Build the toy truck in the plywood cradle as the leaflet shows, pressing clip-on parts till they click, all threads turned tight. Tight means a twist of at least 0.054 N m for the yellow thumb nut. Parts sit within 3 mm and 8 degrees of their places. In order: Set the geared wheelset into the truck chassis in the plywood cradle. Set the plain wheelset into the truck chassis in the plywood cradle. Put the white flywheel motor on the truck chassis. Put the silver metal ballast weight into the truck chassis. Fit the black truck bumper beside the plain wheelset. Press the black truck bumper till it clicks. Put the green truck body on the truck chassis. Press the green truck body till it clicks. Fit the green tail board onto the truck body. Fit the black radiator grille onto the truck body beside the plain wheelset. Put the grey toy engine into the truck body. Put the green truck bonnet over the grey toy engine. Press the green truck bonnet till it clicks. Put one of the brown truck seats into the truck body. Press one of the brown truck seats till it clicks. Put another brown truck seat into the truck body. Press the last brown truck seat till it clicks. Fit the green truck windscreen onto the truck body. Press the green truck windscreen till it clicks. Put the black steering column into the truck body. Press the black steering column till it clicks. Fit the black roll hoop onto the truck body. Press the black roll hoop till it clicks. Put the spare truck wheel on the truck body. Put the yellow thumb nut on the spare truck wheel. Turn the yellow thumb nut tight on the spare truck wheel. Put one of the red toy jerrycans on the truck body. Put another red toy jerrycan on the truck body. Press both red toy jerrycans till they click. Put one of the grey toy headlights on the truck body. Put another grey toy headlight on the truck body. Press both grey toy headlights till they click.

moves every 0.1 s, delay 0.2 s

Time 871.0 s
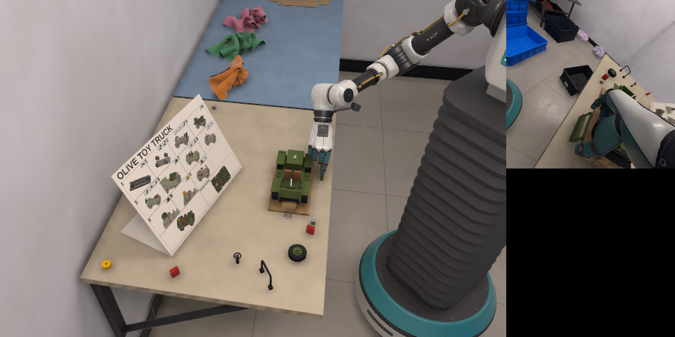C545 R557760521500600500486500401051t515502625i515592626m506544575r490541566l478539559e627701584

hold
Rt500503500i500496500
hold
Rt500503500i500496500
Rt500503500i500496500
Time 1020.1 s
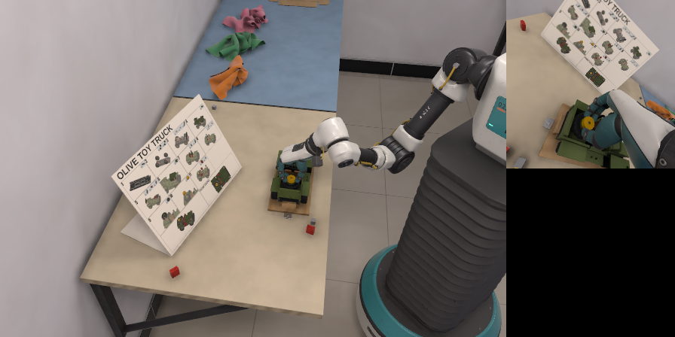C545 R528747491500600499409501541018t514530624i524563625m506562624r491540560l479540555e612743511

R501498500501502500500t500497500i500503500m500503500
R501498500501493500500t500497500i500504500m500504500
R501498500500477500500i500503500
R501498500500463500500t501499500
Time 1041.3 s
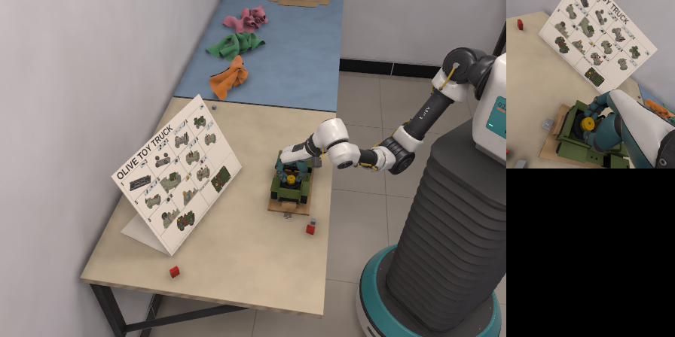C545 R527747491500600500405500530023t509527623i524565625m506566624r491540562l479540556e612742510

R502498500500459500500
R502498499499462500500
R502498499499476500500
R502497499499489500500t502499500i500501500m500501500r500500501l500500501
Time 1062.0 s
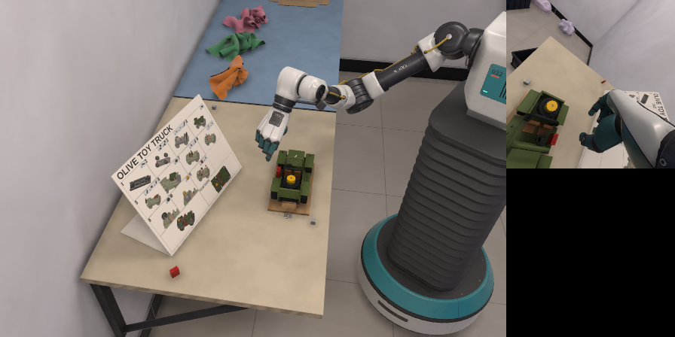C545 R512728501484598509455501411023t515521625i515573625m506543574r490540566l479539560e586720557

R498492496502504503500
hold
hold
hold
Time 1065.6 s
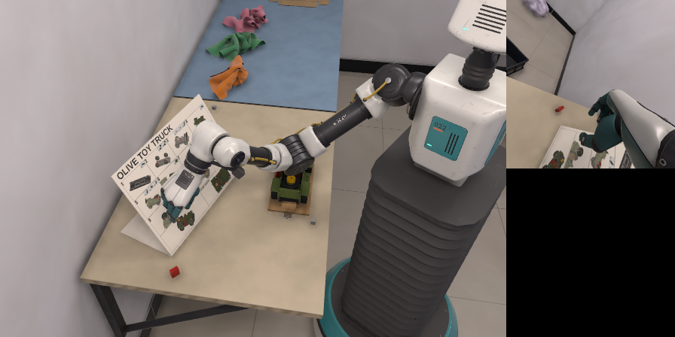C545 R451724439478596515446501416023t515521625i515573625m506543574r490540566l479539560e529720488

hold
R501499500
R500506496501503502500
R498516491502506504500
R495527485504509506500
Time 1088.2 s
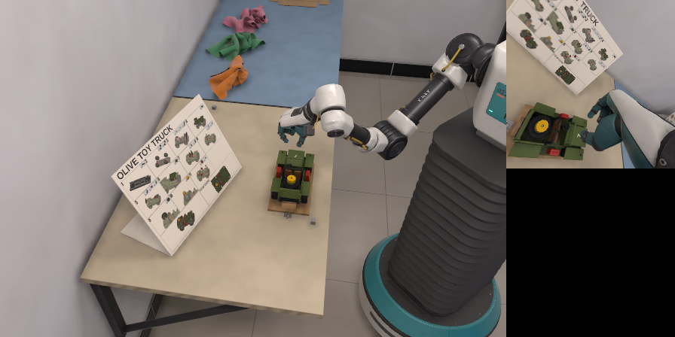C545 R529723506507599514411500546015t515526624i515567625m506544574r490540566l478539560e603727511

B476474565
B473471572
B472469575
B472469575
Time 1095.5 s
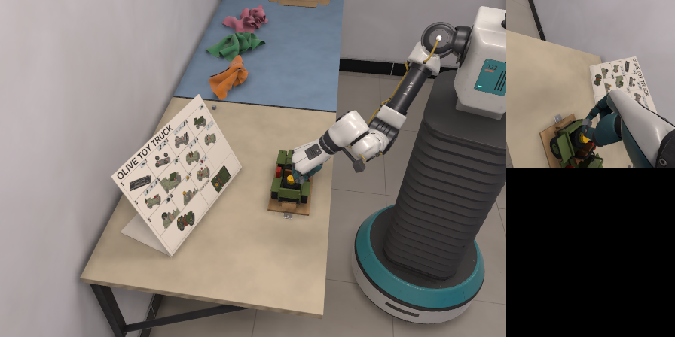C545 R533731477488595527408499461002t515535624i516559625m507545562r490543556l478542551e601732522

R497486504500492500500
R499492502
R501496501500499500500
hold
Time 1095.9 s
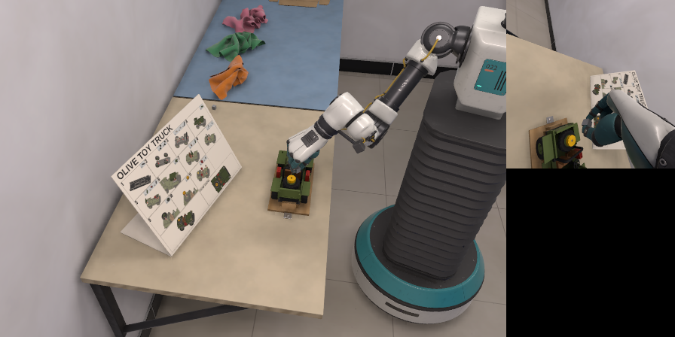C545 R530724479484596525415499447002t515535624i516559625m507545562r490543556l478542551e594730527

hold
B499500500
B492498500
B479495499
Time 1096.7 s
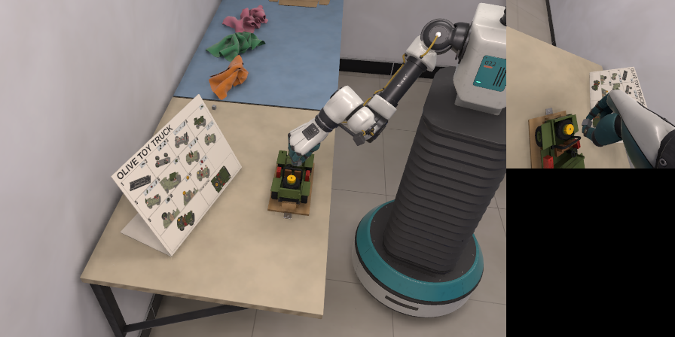C545 R532724489484596525415500447002t515535624i516559625m507545562r490543556l478542551e594730536

B449487498
B457489498
B469492499
B484496500
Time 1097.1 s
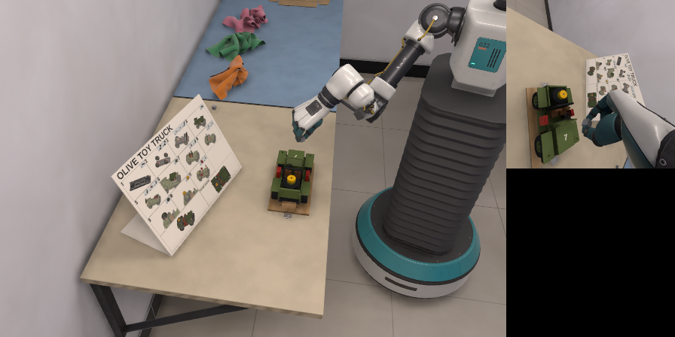C545 R537723514484596524415499448002t515535624i516559625m507545562r490543556l478542551e600729559

hold
hold
hold
hold
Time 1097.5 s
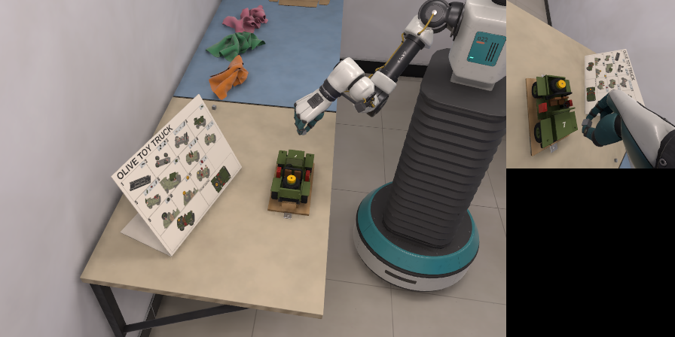C545 R538723519484596524415499448002t515535624i516559625m507545562r490543556l478542551e602729567

hold
hold
hold
hold
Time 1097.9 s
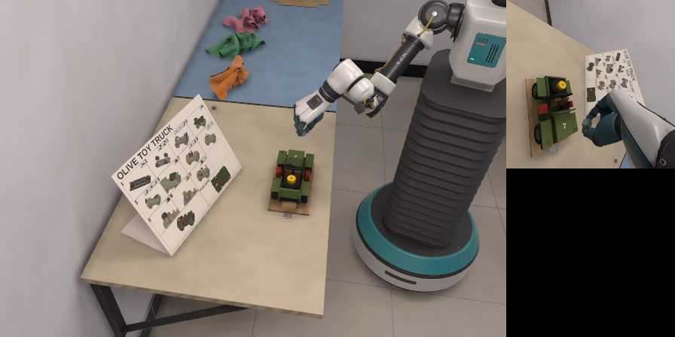C545 R538723519484596525415499448002t515535624i516559625m507545562r490543556l478542551e602729567

hold
hold
R499502503500496500500
R496507505500492500500
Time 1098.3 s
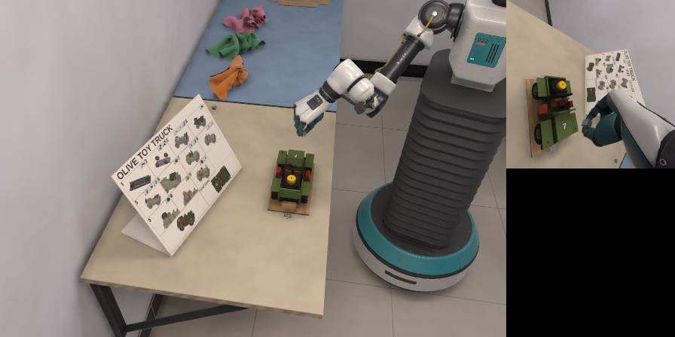C545 R538724519484596525415499448002t515535624i516559625m507545562r490543556l478542551e602729567

R493512508500487500500
R491515509499483500500
R490518510499481500500
R490518510499480500500
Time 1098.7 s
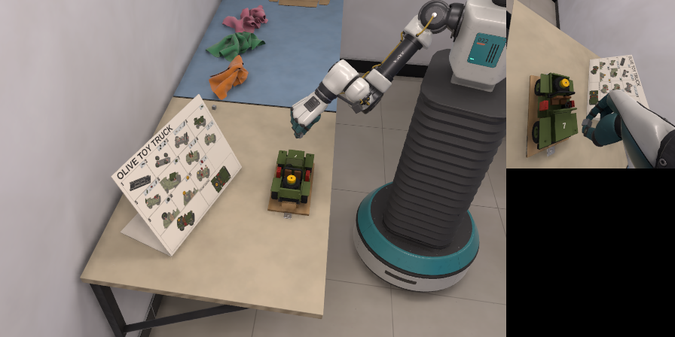C545 R536728521481596523422500437002t515535624i516559625m507545562r490543556l478542551e599730574

R490518510499481500500
R490518510499481500500
R490518510499480500500
R490518510499480500500
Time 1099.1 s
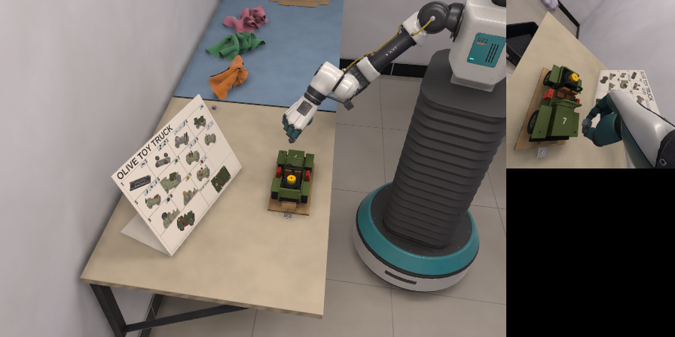C545 R531736525476596516442499419002t515535624i516559625m507545562r490543556l478542551e592728594

R490518510499481500500
R490517509498482500500
R492516507498486500500
R495514505499491500500
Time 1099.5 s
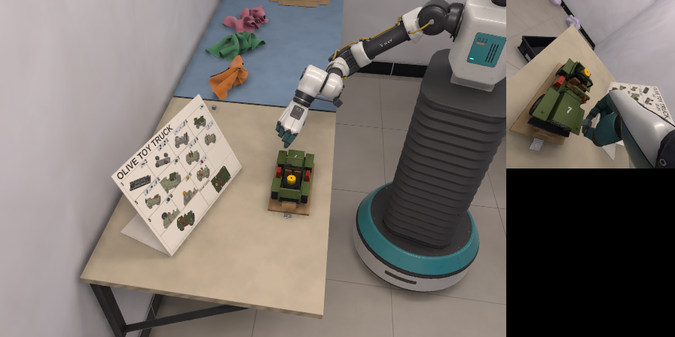C545 R526744528473596509466499406002t515535624i516559625m507545562r490543556l478542551e586720612

R498508502
R500502501
hold
hold
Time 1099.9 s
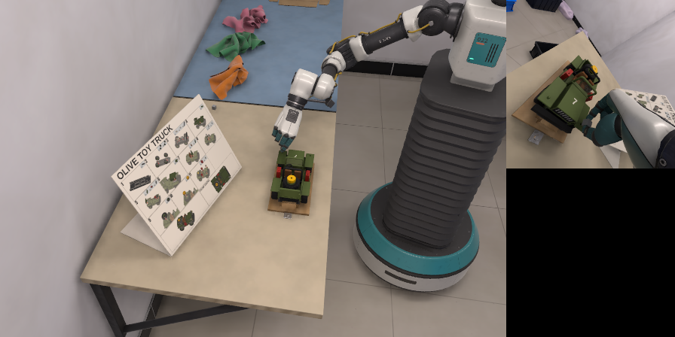C545 R524749530472596505476498403002t515535624i516559625m507545562r490543556l478542551e585715618

hold
R501498500501498499500
R501498499502497499500
R501500499
R502503500
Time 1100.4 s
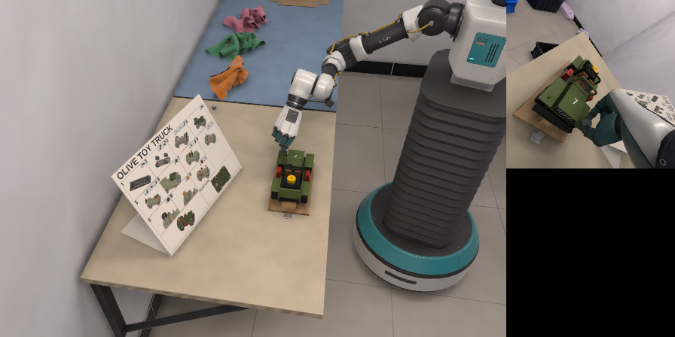C545 R524749530473596505478499402002t515535624i516559625m507545562r490543556l478542551e585715617

R501504501
R501504500
hold
hold
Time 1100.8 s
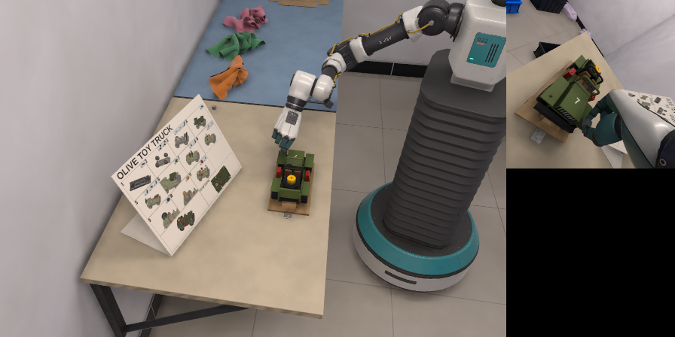C545 R524751530473596506479500402002t515535624i516559625m507545562r490543556l478542551e585717616

hold
Rt501508498i501492498
Rt500503499i500497499
Rt500499500i500501500
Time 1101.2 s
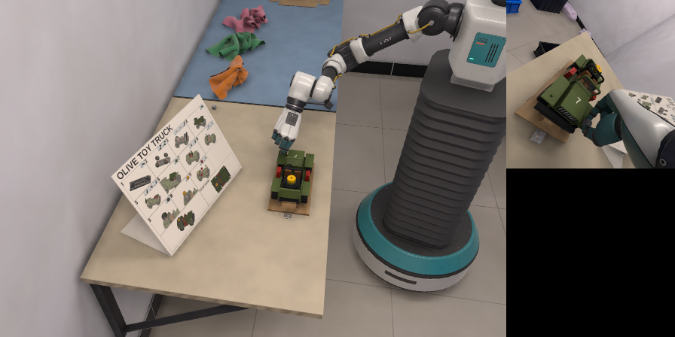C545 R524751530473596506479500402002t515535624i516559625m507545562r490543556l478542551e586717616

Rt500497500i500503500
Rt500495500i500505500
Rt500494500i499506500m500499505r500498504l501498502
Rt500496500i499504500m500499504l501497504
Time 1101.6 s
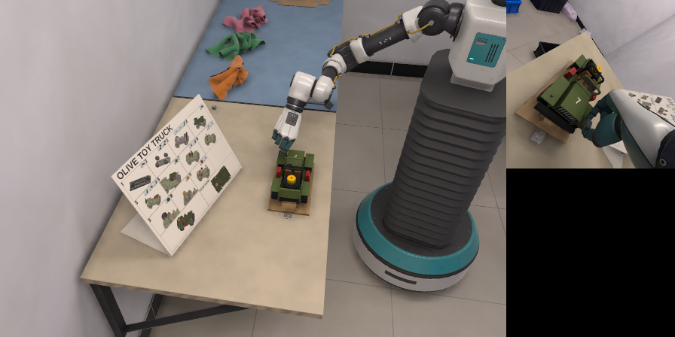C545 R524751530473596506479500402006t515532624i516561626m507545562r490543556l478542551e586717616

Rm500499507r500498507l500499504
Rr500500504l500499503
Rm500500504r500500504
Rm499501503l500500502
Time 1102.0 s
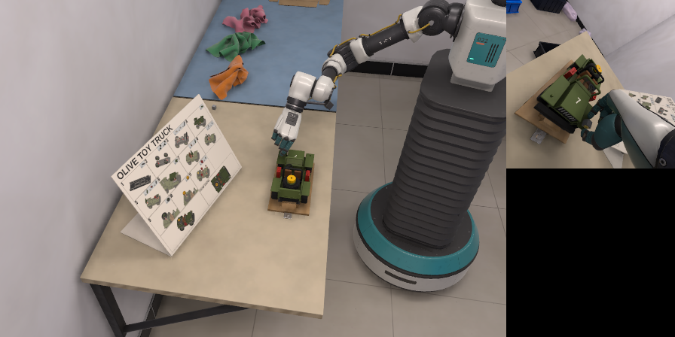C545 R524751530473596506479500402012t515528624i515567626m507543569r490541562l478540555e586717616

Rm499500502r500500502l501500502
Rm500500502r500500502
Rm500500502l500500502
R501494501r500499501l500500502
R501487501
R501481500
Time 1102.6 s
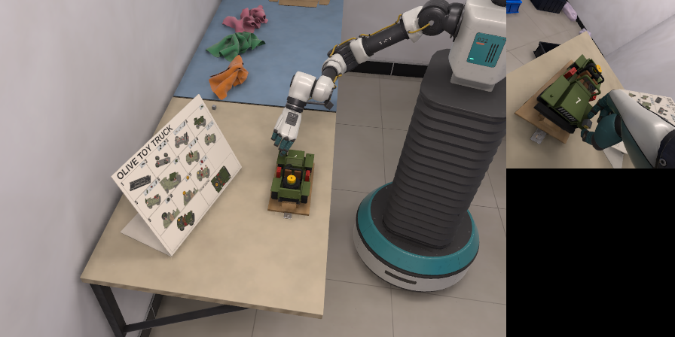C545 R524751530473596506479500402013t515528624i515567626m506543573r490541566l479539558e586717616

R501480500
R502483500
hold
hold
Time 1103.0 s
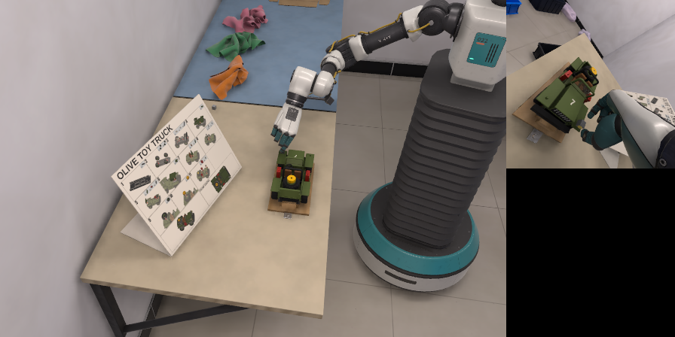C545 R524745530473596506479500402013t515528624i515567626m506544574r490540566l479539560e583713617

hold
R497498500500503498500t500498500i500502500
R493498500499508495500
R488498500498513493500
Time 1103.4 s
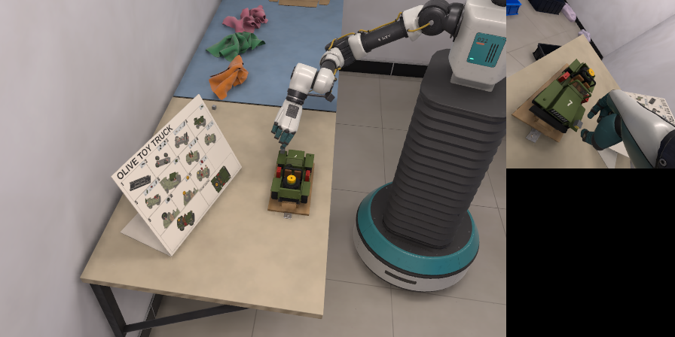C545 R524744530473596506479500402013t515528624i515567626m506544574r490540566l479539560e583712618

R485498501497515491500
R483498501496517491500
R483497502496517491500
R484497502496518491500
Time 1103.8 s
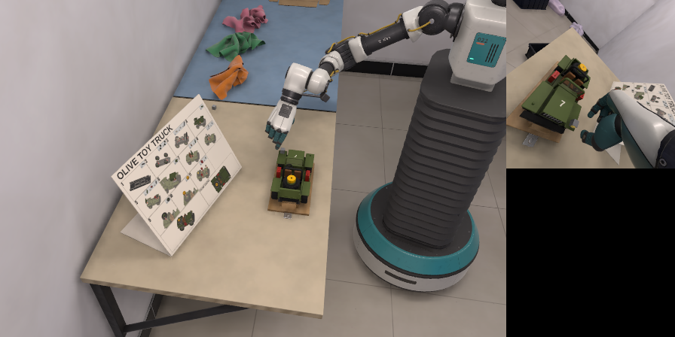C545 R520744530483598506464500407016t515526624i515568626m506544574r490540566l479539560e582714612

R485498502495517492500
R487499501495514493500
R490498502496510495500
R496497501498505498500
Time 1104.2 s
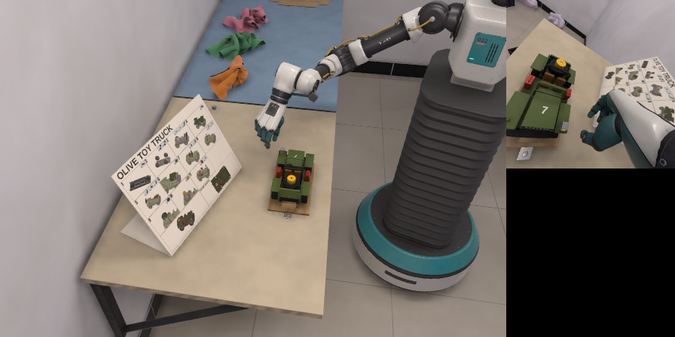C545 R513744531497600502443500418016t515526624i515568626m506544574r490540566l479539560e582714607

hold
hold
hold
hold
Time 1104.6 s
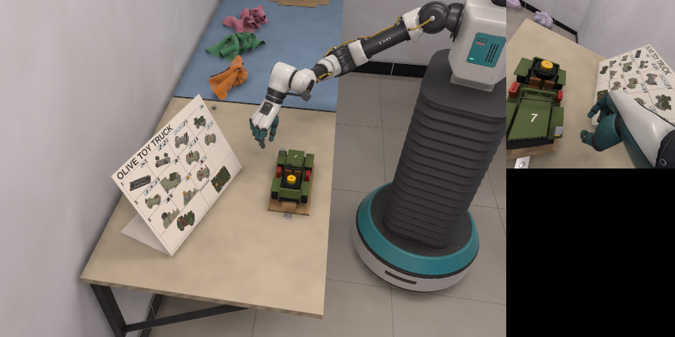C545 R511744531501600499435500424016t515526624i515568626m506544574r490540566l479539560e581714605

B503500496
B509501488
B516502478
B523503470
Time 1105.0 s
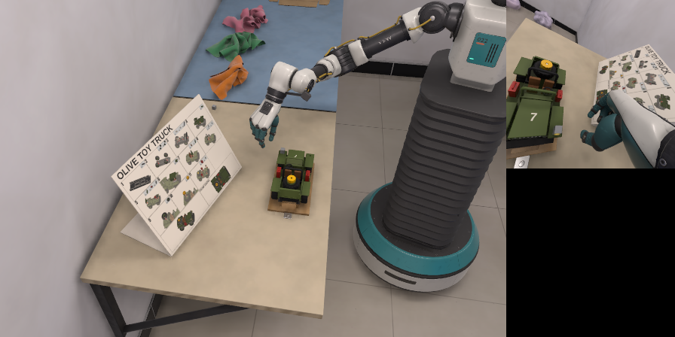C545 R510744533501600498434500425016t515526624i515568626m506544574r490540566l479539560e581714606

B529503462
B534504454
B539504447
B544504441
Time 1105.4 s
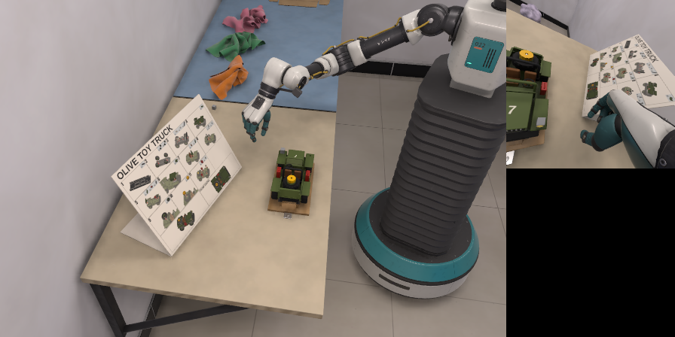C545 R501744542501600499427500432016t515526624i515568626m506544574r490540566l479539560e580714607

B547504437
B549504434
B551504432
B552504431
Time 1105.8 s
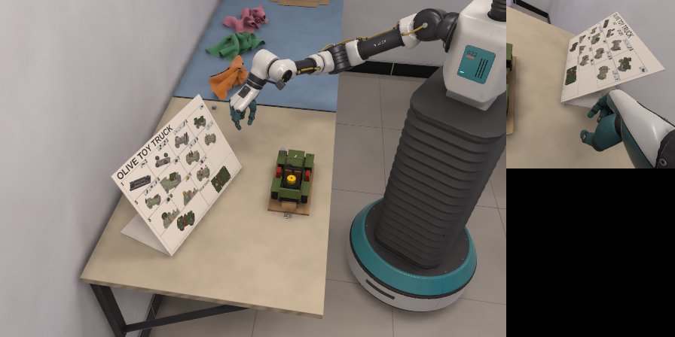C545 R489744559501600498416500446016t515526624i515568626m506544574r490540566l479539560e578714609

B552504430
B551504431
B548504436
B545504440
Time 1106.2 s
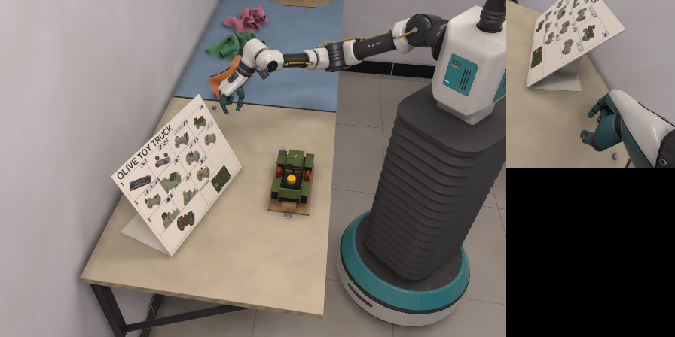C545 R480744579500600498407500462016t515526624i515568626m506544574r490540566l479539560e577714612

B543504443
B537504450
B532503458
B527503464
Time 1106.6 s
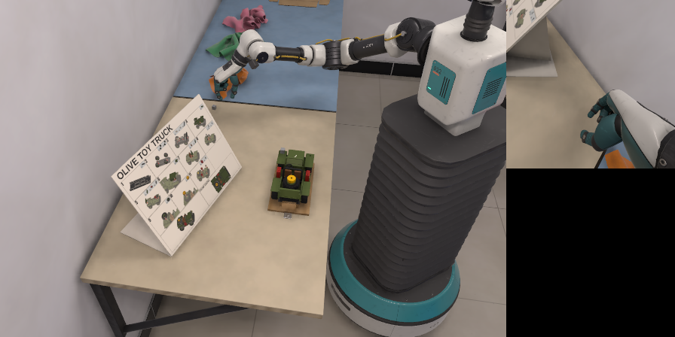C545 R475744599500600498402500479016t515526624i515568626m506544574r490540566l479539560e577714615

B520502473
R502498500 B513502482
B506501491
hold
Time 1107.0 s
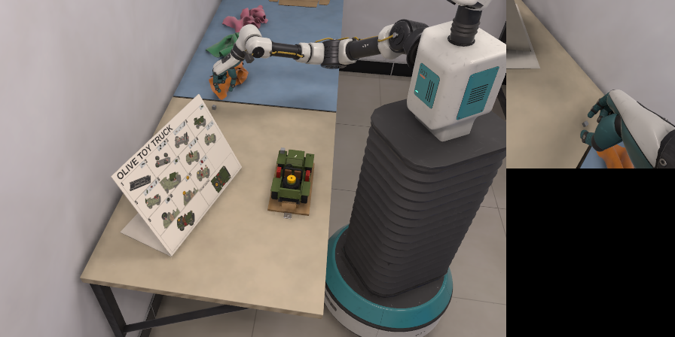C545 R474744611500600498401500489016t515526624i515568626m506544574r490540566l479539560e577714617

hold
hold
hold
R498502501498503500500
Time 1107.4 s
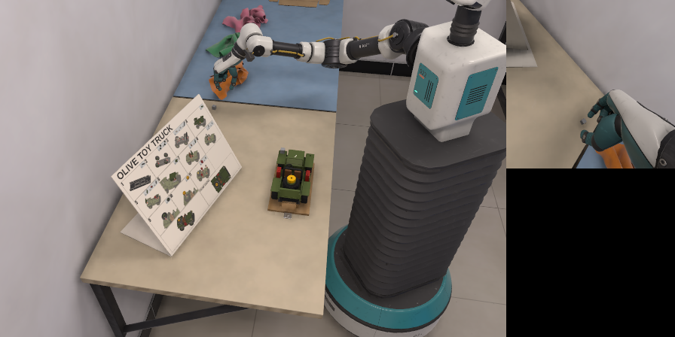C545 R474744611500600498401500489016t515526624i515568626m506544574r490540566l479539560e577714617

R496505504497506500500
R494508507495509500500
R492510508493512500500
R490512510491514500500
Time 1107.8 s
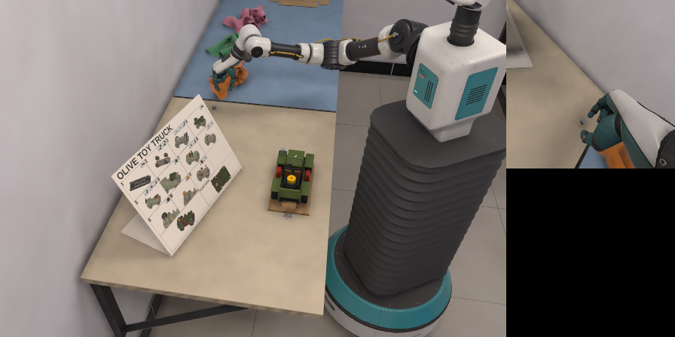C545 R473746612500600495400500494016t515526624i515568626m506544574r490540566l479539560e576714616

R489514510491515500500
R489514510492515501500
R490513510492515502500
R491512510492514502500
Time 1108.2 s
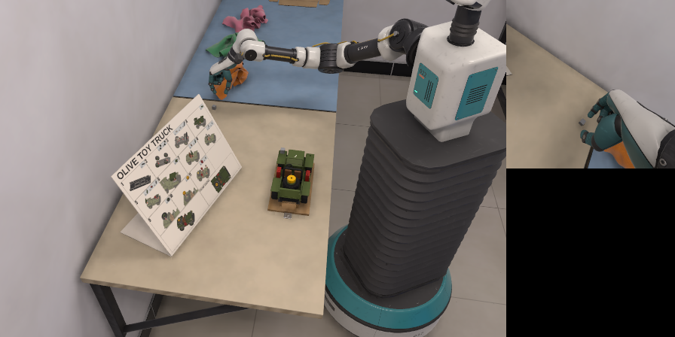C545 R468752616498599483401500514016t515526624i515568626m506544574r490540566l479539560e573716612

R491512510493513502500
R493509507494511502500
R496506504496508502500
R499502503
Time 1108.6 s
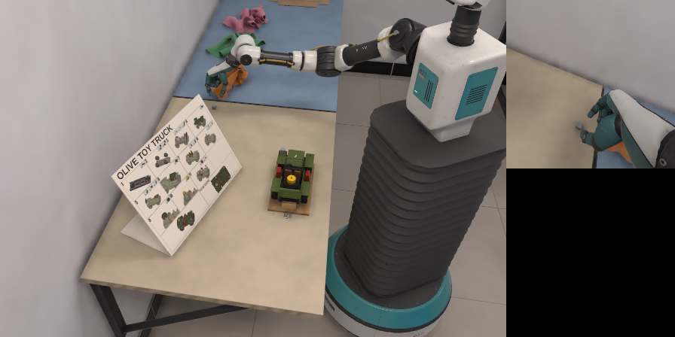C545 R464757620491596474405500532016t515526624i515568626m506544574r490540566l479539560e571717609

R501500501
hold
R502498499500500500500
hold
R501501498500501500500
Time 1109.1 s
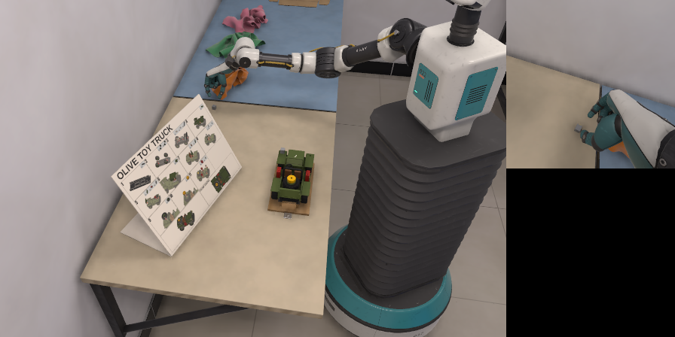C545 R463759621489595471407500537016t515526624i515568626m506544574r490540566l479539560e570717607

R500508497500502500500
R500515494499503500500
R500519493500503501500
R500518494500502501500
R500516495
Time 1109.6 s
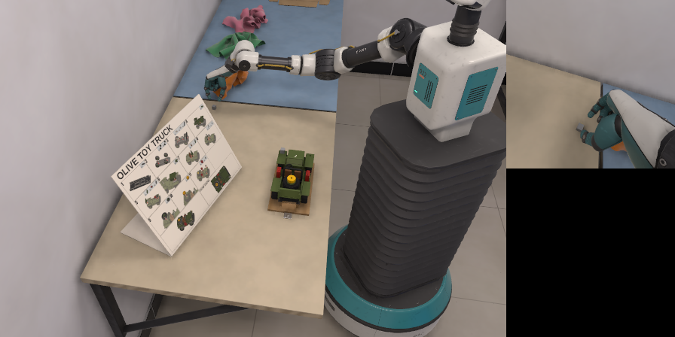C545 R462763620488595471408501539016t515526624i515568626m506544574r490540566l479539560e570718605

R500509496
hold
hold
hold
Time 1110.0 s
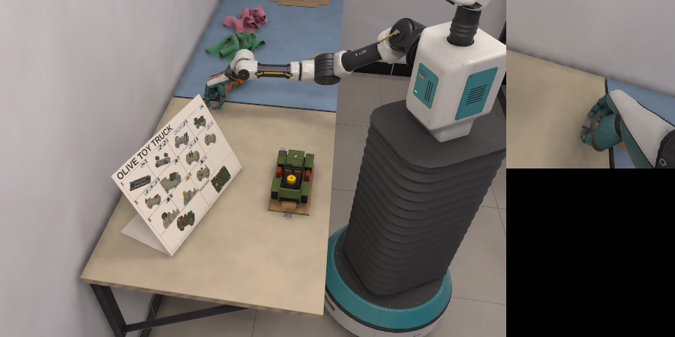C545 R461770618487595471409500541016t515526624i515568626m506544574r490540566l479539560e569721602

Rt500505500i500494500
hold
Rt500505500i500494500
Rt500504500i501494500
Rt500504500i501494500
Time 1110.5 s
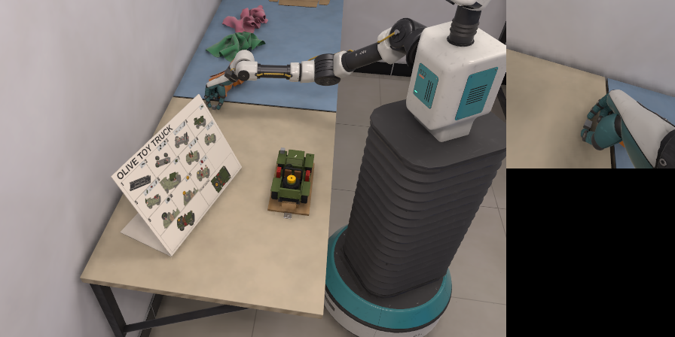C545 R461770618487595471409500541009t515530624i515563626m506544574r490540566l479539560e569721602

Rt500504500i501494500
Rt500501500i500497499
Rt501505498i501493497m500500499r500500499l500500499
Rt501510497i501490496m500500497r500500497l501500497
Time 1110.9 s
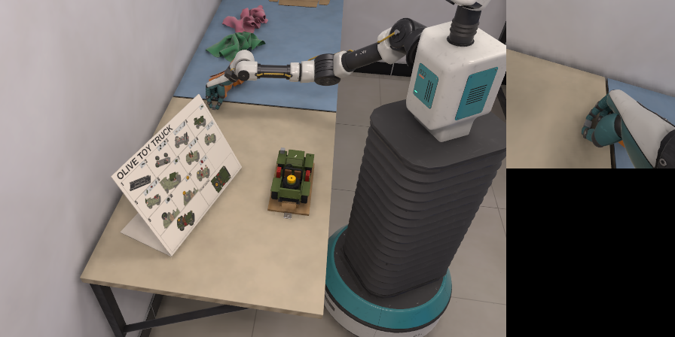C545 R461770618487595471409500541004t515532625i516559626m506544574r490540566l479539560e569721602

Rt501512496i502489496
R502494500m500500497r500500497l501501497
R503488502t501512496m500500497r500500497
R503481504m500500497r500500497l500500498
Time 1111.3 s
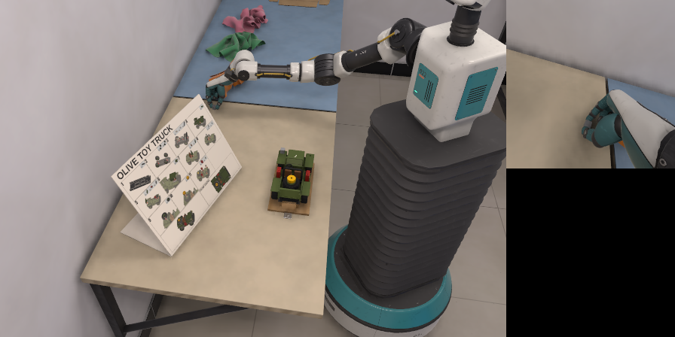C545 R461770618487595471409500541003t515533624i516557625m506544571r490540563l479539557e569721602

R504477505t501511497m500500497r500500497l500500498
R504477506
R504479505m500500497r500501497l500501498
R503484503
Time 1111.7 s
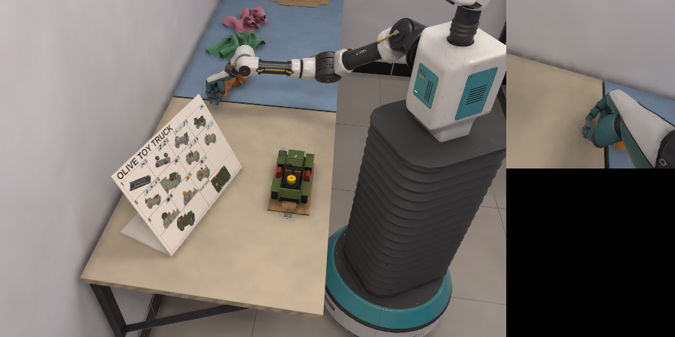C545 R462763620487595471409500541003t515533624i517557625m506544568r490540560l479540554e571719606

Rm500500497l500501498
Rm500500497r499501498
hold
hold
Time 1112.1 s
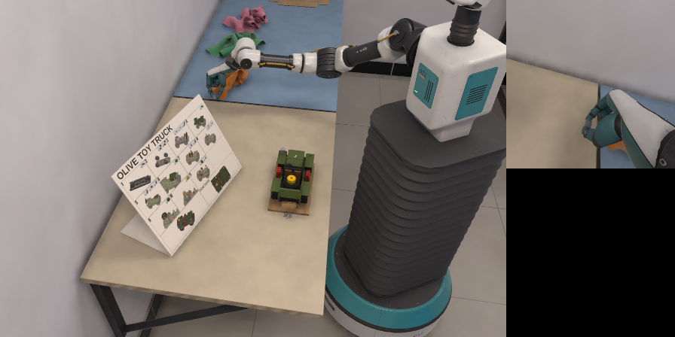C545 R463759621487595471409500541003t515533624i517557625m506544565r490541558l479541552e571718608

Rt502511497m500501500r500502499l500501499 B500502498
B501509493
B503519486
B505529478
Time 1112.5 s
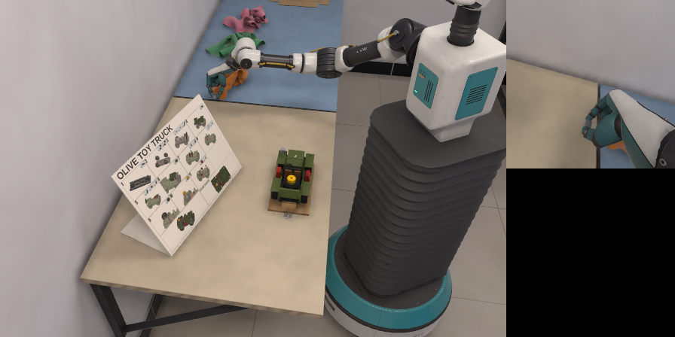C545 R464759622487595471409500542003t515533624i517557625m506545563r490543556l478542551e572718607

B507538471
B509547465
B511554460
B512560456
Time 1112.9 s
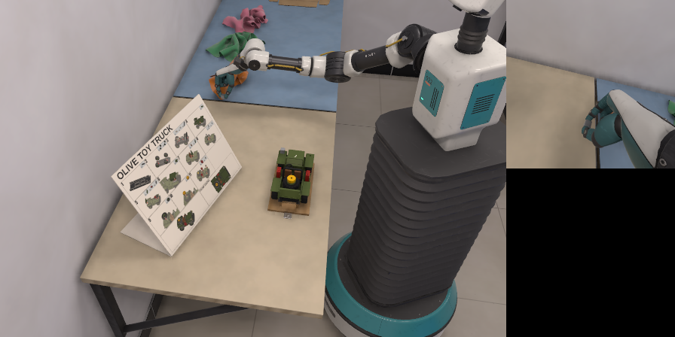C545 R473759620485595472412500547003t515533624i517557625m506545563r490543555l478542550e578718601

B513565451
B513568449
B514570447
B514569448
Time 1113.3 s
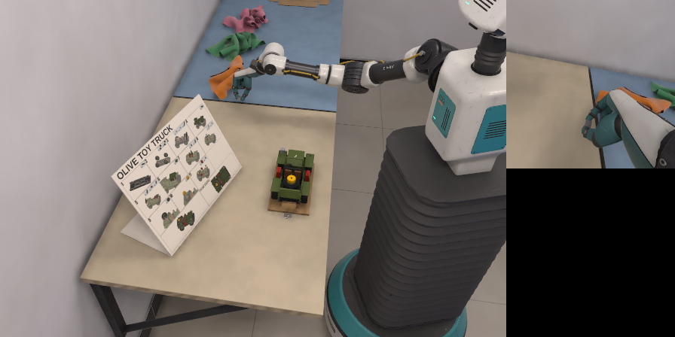C545 R490759616482595475419500559003t515533624i517557625m506545563r490543555l478542550e592718583

B514567449
B513565450
B512559455
B511555459
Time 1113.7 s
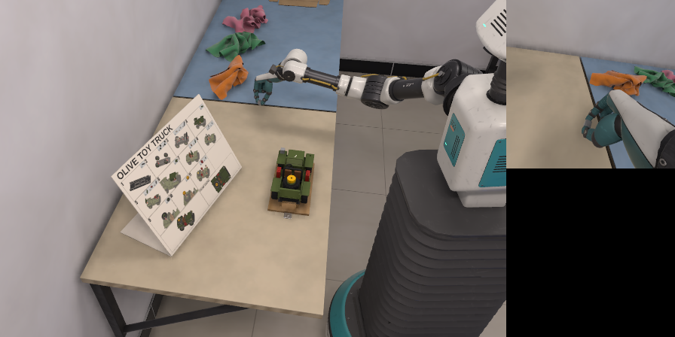C545 R509759608478595478429500570003t515533624i517557625m506545563r490543555l478542550e605718561

B509547465
B507539471
B505529478
B503519486
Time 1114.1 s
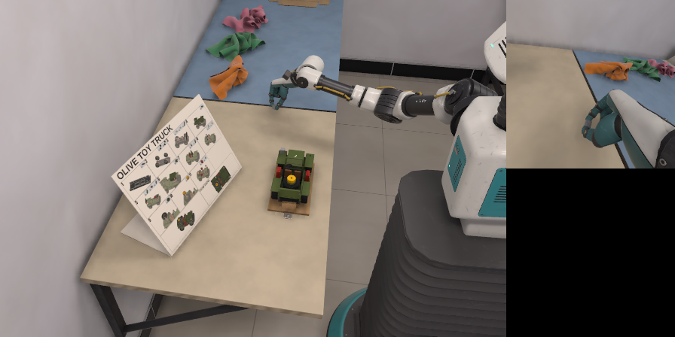C545 R523759601475595480437500578003t515533624i517557625m506545563r490543555l478542550e612718542

B501509493
hold
hold
hold
